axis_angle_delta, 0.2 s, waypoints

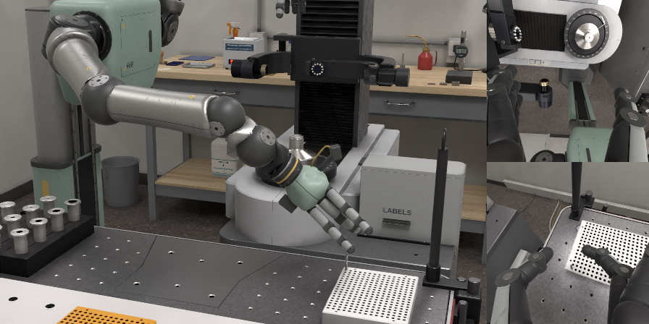R 806 -453 123, 70 30 -64, 39 -92 0, 39, tips 0 -30 145, 23 103 129, 0 27 146, -23 103 129. L 500 170 466, 0 0 -100, 0 -100 0, 126, tips 0 76 145, 23 -74 147, 0 -74 147, -23 -74 147. Camera 1020 -1668 597, -32 91 -28, 94 33 0

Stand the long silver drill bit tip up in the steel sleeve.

right position: -0.2 0.1 0.1; rotation: 0.83 -0.43 0.36 0.2; gripper: 4.0; thumb: 0.0 0.0 0.0; index: 0.0 -0.1 0.0; middle: 0.0 0.1 0.0; ring: 0.0 -0.1 0.0
left position: -0.1 0.1 0.1; rotation: -0.60 -0.73 0.33 0.1
